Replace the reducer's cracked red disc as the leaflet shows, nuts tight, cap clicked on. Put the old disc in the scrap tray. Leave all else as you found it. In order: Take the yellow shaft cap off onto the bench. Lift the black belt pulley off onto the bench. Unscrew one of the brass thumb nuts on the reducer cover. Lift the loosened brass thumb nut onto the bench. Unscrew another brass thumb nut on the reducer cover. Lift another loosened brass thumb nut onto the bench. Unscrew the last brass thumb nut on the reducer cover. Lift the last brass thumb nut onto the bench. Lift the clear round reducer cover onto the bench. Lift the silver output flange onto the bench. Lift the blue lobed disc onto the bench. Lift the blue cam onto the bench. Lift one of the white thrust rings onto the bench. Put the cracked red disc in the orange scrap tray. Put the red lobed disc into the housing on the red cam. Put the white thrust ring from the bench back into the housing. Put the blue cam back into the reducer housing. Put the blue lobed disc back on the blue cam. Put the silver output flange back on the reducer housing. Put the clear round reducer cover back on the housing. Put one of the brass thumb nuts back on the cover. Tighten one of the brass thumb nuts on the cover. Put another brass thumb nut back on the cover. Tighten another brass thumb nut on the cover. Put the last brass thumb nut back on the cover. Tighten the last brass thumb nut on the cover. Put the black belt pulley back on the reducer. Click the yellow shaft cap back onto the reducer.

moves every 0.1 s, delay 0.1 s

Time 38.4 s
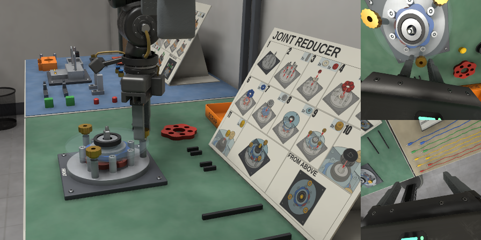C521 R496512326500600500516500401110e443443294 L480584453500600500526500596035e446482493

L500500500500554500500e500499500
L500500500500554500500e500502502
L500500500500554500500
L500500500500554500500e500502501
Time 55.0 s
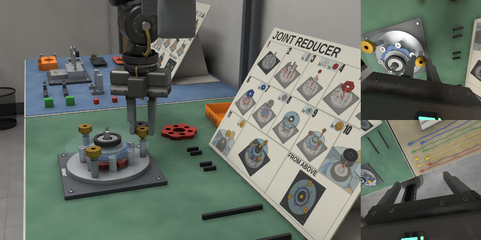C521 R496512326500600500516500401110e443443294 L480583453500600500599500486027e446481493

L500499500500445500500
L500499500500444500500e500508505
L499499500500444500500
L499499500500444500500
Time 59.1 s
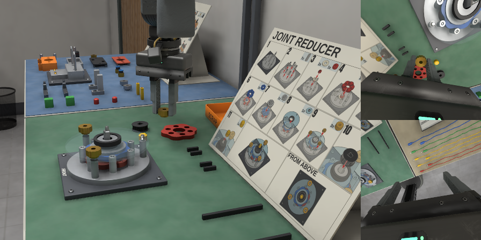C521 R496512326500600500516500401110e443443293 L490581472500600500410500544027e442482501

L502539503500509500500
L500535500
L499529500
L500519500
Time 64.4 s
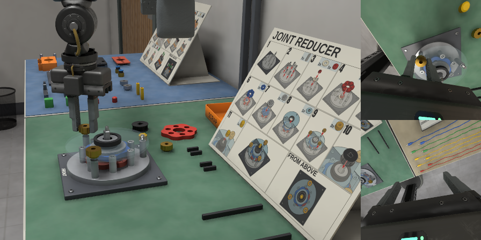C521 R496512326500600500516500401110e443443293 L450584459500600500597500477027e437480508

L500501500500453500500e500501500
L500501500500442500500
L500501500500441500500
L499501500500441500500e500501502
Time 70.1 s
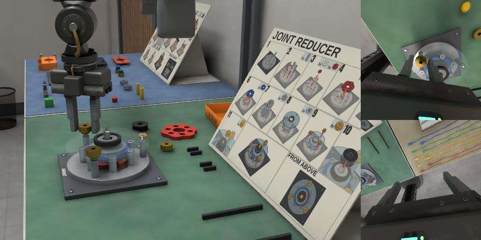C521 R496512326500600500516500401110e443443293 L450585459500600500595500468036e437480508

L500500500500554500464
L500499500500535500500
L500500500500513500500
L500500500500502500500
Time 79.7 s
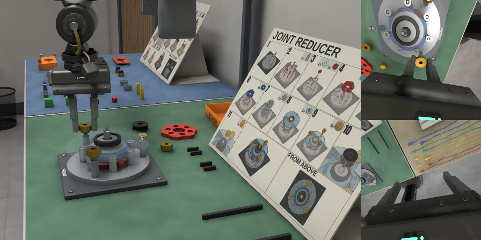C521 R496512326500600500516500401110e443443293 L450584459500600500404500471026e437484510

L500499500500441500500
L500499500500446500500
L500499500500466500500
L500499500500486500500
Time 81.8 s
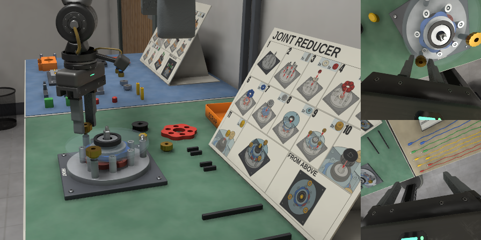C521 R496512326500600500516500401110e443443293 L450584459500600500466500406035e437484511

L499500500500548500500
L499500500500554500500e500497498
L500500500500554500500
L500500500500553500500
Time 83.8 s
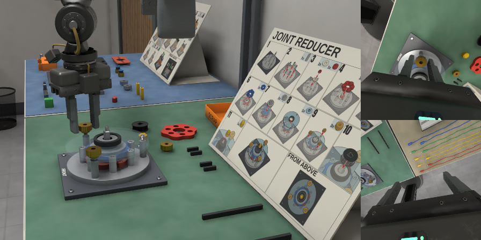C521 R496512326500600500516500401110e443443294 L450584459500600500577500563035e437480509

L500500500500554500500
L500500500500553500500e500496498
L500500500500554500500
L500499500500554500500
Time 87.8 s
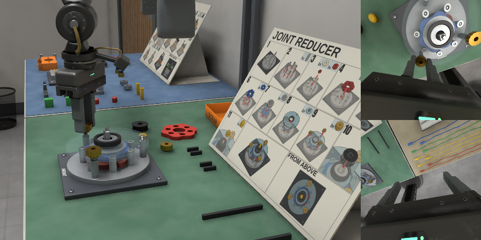C521 R496512326500600500516500401110e443443293 L450583459500600500467500406027e437485511

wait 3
L500501500
hold
hold
L500501500500500500515
L500501500500500500509
hold
hold
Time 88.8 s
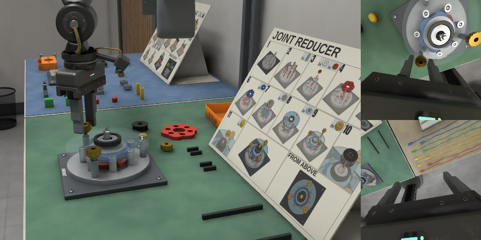C521 R496512326500600500516500401110e443443293 L450584459500600500467500406038e437485511

L499500500500512500500e500496498
L499500500500535500500
L500499500500551500500
L500499500500557500500e500497499
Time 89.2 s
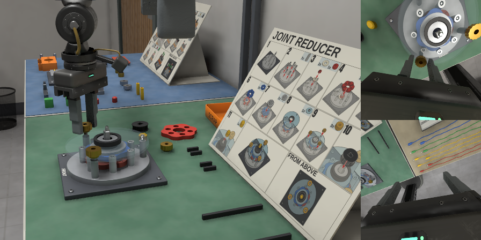C521 R496512326500600500516500401110e443443294 L450584459500600500447500415036e437484511

L500500500500558500500
L500500500500559500500
L500500500500558500500e500497499
L500500500500558500500
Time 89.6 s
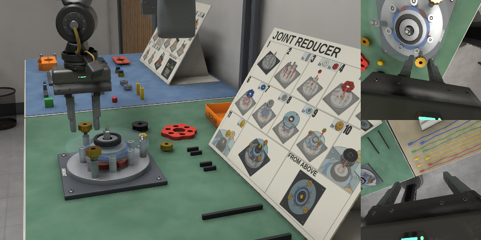C521 R496512326500600500516500401110e443443294 L450584459500600500402500481036e437484510

L500500500500558500500
L500500500500559500500e500496499
L500500500500558500500
L500499500500558500500
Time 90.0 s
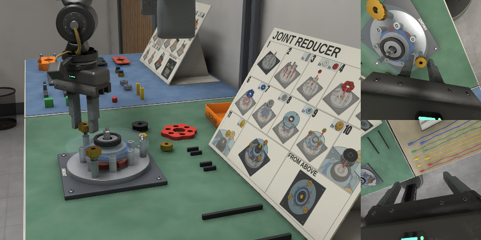C521 R496512326500600500516500401110e443443294 L450584459500600500420500560036e437482510

L500500500500558500500e500498500
L500500500499558500500
L500500500499558500500e499496499
L500500500500558500500
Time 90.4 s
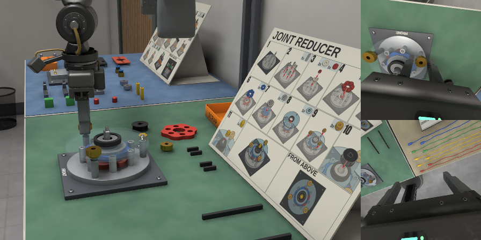C521 R496512326500600500516500401110e443443294 L450584459500600500492500600036e437482509

L500499500500558499500
L499499500500557500500
L499500500500558500500e500496499
L500501500500558500500
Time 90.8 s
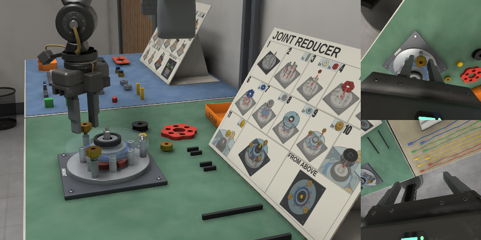C521 R496512326500600500516500401110e443443294 L450584459500600500568500574036e437481509

L500500500500559500500
L500500500500558500500e500497499
L500500500500558500500
L500500500500557500500
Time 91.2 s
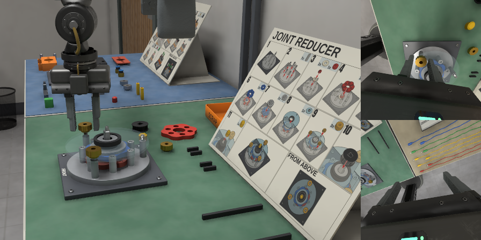C521 R496512326500600500516500401110e443443294 L450584459500600500600500498036e437479508

L500499500500558500500e499496500
L500499500500558500500
L500500500500547500500
L499500500500524500500
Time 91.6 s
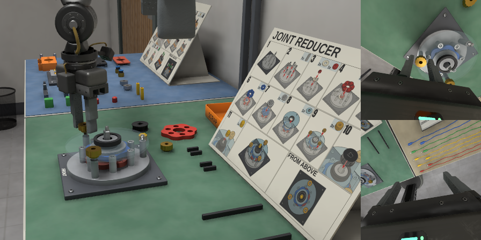C521 R496512326500600500516500401110e443443294 L450584459500600500574500433036e437478507

L500500500
hold
L500500500500499501464
hold
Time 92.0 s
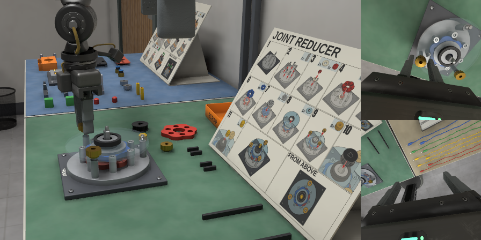C521 R496512326500600500516500401110e443443294 L450584459500600500549500413036e437478507

hold
L500500500
L500500500500488500500
L500500500500467500500e500499500
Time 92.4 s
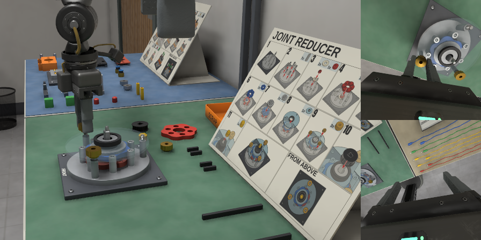C521 R496512326500600500516500401110e443443294 L450584459500600500549500413026e437478507

L500500500500451500500
L500500500500445500500
L500500500500444500500e500502500
L500499500500444500500
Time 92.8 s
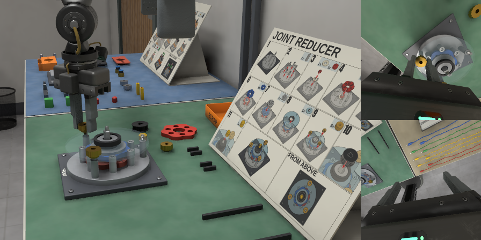C521 R496512326500600500516500401110e443443293 L450584459500600500590500456026e437479508

L500499500500445500500
L500499500500444500500e500502500
L500499500500444500500
L499499500500444500500
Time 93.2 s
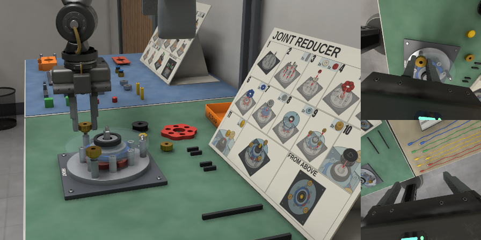C521 R496512326500600500516500401110e443443294 L450584459500600500594500533026e437480508

L499499500500444500500e500500500
L499499500500445500500
L499499500500444500500
L499499500500444500500
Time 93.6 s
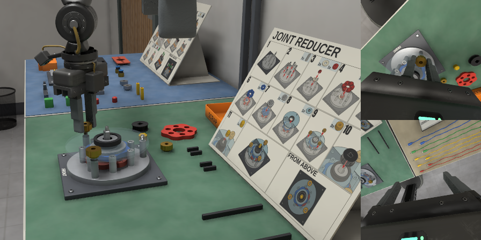C521 R496512326500600500516500401110e443443293 L450584459500600500550500587026e437480509

L499498500500445500500e500501499
L499498500500444500500
L499498500500444500500
L499498500500444500500e499499502
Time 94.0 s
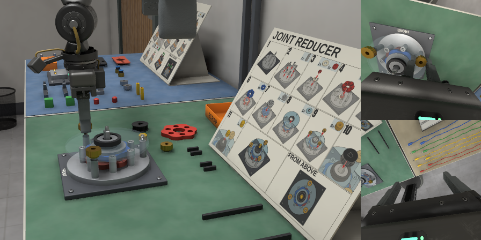C521 R496512326500600500516500401110e443443293 L450583459500600500463500593026e437481509

L499498500500445500500
L499498499500444500500
L499498499499444500500e499500501
L499498499499444500500
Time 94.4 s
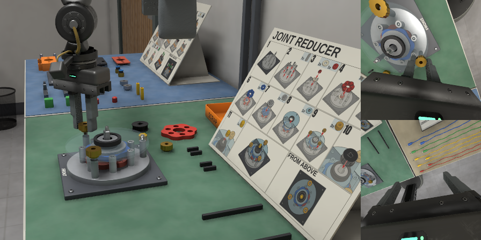C521 R496512326500600500516500401110e443443294 L450583459500600500408500538026e437482510

L500498499500444500500
L500498499500444500500
L500497499500445500500e499498502
L499499500500444500500
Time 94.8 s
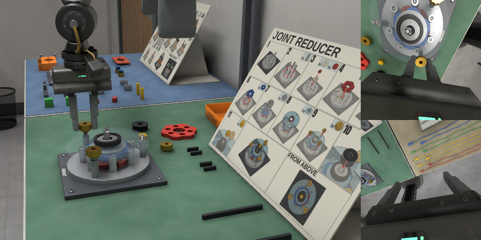C521 R496512326500600500516500401110e443443294 L450583459500600500408500460026e437483510

L500499500500456500500
L500500500500478500500
hold
hold
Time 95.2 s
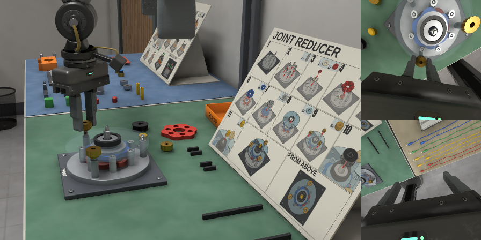C521 R496512326500600500516500401110e443443294 L450583459500600500446500416026e437483510

hold
L500491501
L500484503500502500500
L499483509500507500500
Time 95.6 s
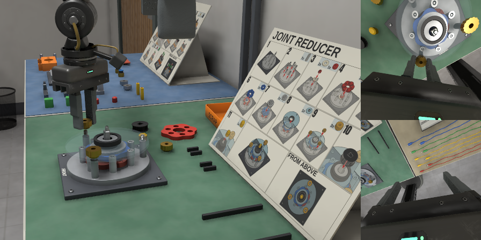C521 R496512326500600500516500401110e443443294 L450581459500600500446500416026e436483511

L498488517500514500500
L498494527500522500500e481495522
L498498535500528500500e477498526
L498500540500532500500e473500529
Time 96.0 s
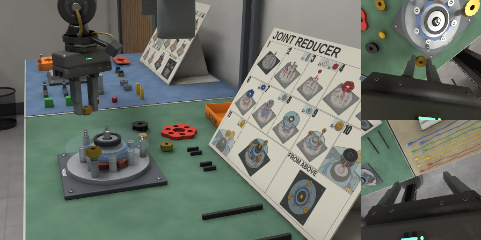C521 R496512326500600500516500401110e443443294 L449576468500600500427500431026e431479517

L497500542500533500500e471502529
L497500542500534500500e470503528
L497500542501535500500e471505526
L498499542501535500500e471504523
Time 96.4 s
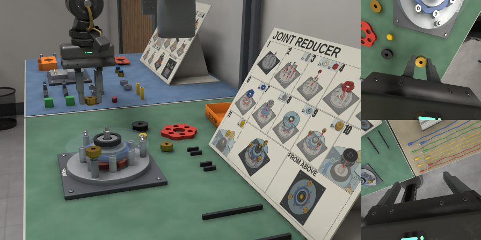C521 R496512326500600500516500401110e443443293 L448577485500600499404500473026e419480529

L498499542500534500500e471504521
L498501541500534500500e473504518
L498504540501533499500e475504516
L498514533501528499500e483513513
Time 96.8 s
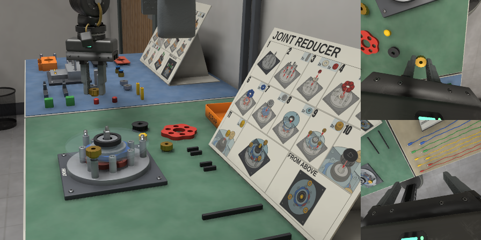C521 R496512326500600500516500401110e443443294 L447577502500600499402500521026e406482538

L499524525501521500500e491524511
L499535515500513500500e497529508
L500540507500506500500e502532505
L500537502e505528502
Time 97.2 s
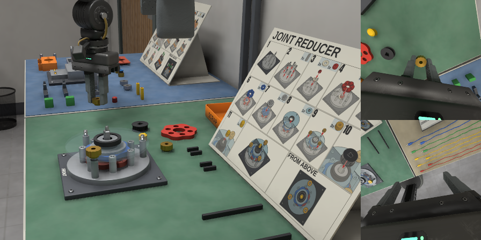C521 R496512326500600500516500401110e443443294 L447588511500600500411500546026e402490542

L500529500e504523501
L500520499e502516501
L499513499e500514501
L500505500e499507501
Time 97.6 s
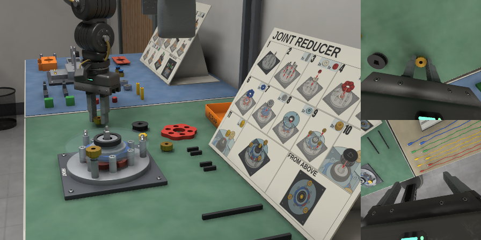C521 R496512326500600500516500401110e443443293 L447599512500600500411500546026e404500543

hold
hold
hold
L500500499500501500515
L500499499
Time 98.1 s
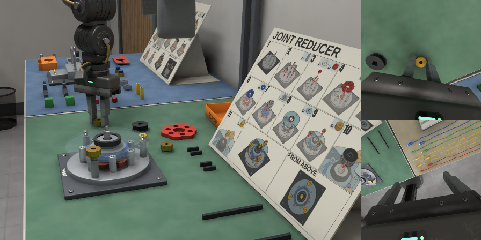C521 R496512326500600500516500401110e443443293 L447600512500600500411500546026e403502543

L500492500
L500482500
L500470500
L499460500
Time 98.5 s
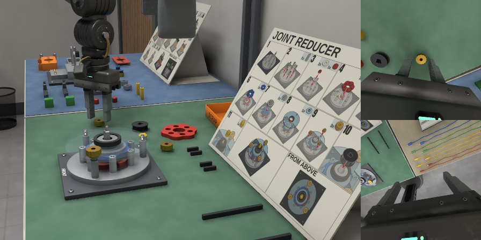C521 R496512326500600500516500401110e443443293 L447596512500600500412500547041e403500543

L500454496500504500500
L501454490500510500500e498468496
L503464481500520500500e507466490
L504476472500530501500
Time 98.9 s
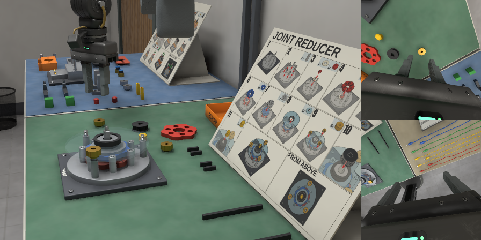C521 R496512326500600500516500401110e443443294 L447577509501600500417501556041e400491543

L506489462500539501500
L507496456500546500500
L507500454500549500500
L507500454500549500500e535489471
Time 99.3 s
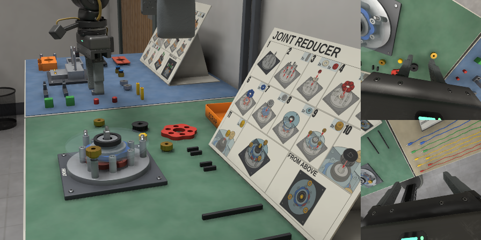C521 R496512326500600500516500401110e443443294 L449573493500600500461500592041e409483536

L507500453500549500500
L507500453500548500500
L507500453499549500500
L507500455499549500500
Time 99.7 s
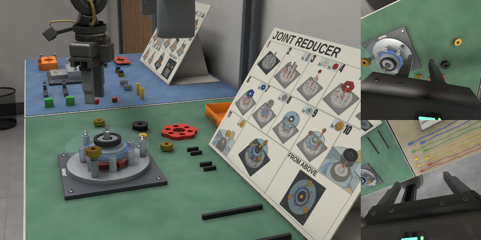C521 R496512326500600500516500401110e443443294 L452573474500600501531499595041e424479524

L507500455500549500500e528494464
L507500454500549500500e527492460
L507499453500549500500
L507499454500548500500
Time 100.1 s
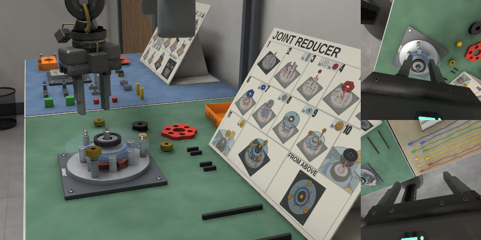C521 R496512326500600500516500401110e443443294 L456573455500600500585500552041e436477509

L506500455500548500500
L507501457499546500500
L505504463499539500500
L504509472500530500500
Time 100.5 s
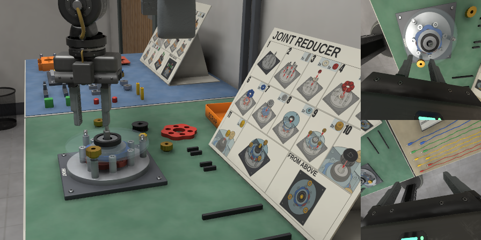C521 R496512326500600500516500401110e443443294 L458573436500600500599500488041e445476492

L502519483500519500500
L501527491500510500500
L501525498
L501517500499501500460
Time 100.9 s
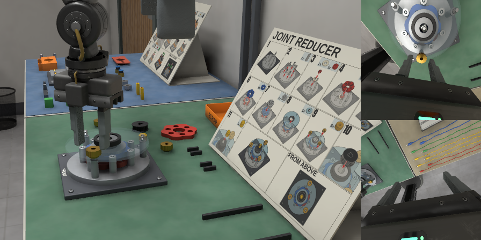C521 R496512326500600500516500401110e443443294 L459582430500600501593501464041e449482483

hold
L499502500
L499500500
hold
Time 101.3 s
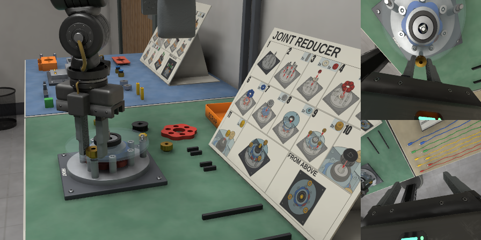C521 R496512326500600500516500401110e443443294 L460585430500600500593500464026e450485483

hold
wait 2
L499500500500476499500
L499500500500453499500
L499500500500442500500
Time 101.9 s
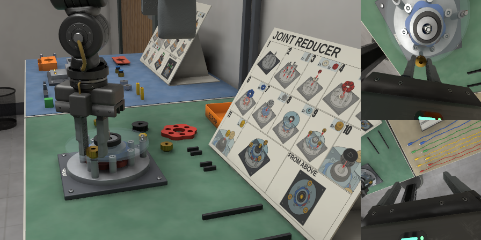C521 R496512326500600500516500401110e443443294 L460585430500600500599500484026e450486483

L499500500500441500500
L499500500500441500500
L499500500500442500500
L499500500500442500500e500504501
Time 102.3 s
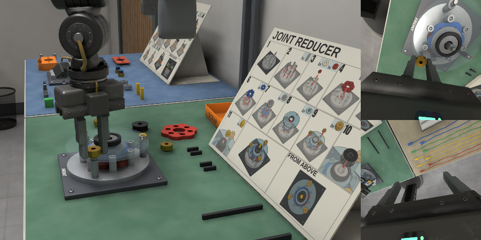C521 R496512326500600500516500401110e443443294 L460585430500600500578500562026e451490484

L499500500500441500500e500495496
L499500500500442500500e500495496
L499500500500442500500
L499500500500442500500
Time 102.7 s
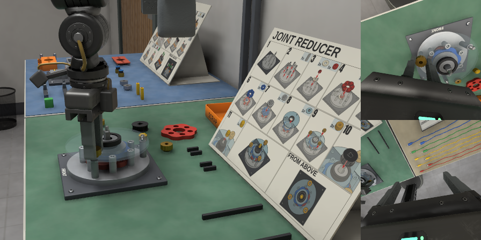C521 R496512326500600500516500401110e443443293 L460585430500600500505500600026e451489484

L499500500500442500500e500502500
L499500500500442500500e500494496
L499500499500441500500
L499500499500442500500e500501502
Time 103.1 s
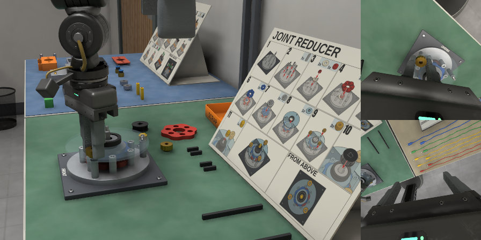C521 R496512326500600500516500401110e443443294 L460585430500600500430500571026e451490484

L499500499499442500500
L499500499499442500500e499495500
L499500499499442500500
L499500499500442500500e500499501
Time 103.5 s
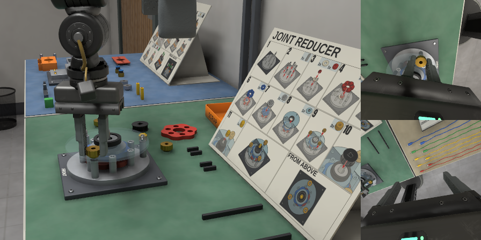C521 R496512326500600500516500401110e443443294 L460585430500600500400500496026e451490485

L499500499500442500500
L499500499500442500500
L499500499500445500500e500496500
L499500499500465500500
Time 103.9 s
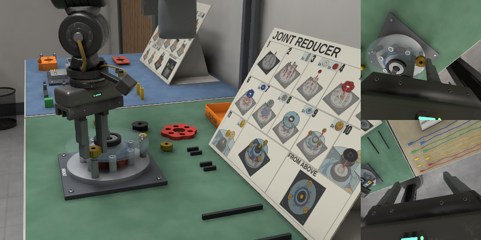C521 R496512326500600500516500401110e443444294 L459584430500600500436500423026e451491485

hold
L499500499500498500500
hold
hold
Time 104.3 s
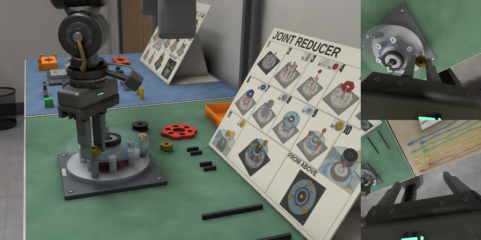C521 R496512326500600500516500401110e443443294 L459584430500600500454500411026e451489484

L499500499500501500514
L499500499500501500510
hold
L500500500
L500499500500504500500
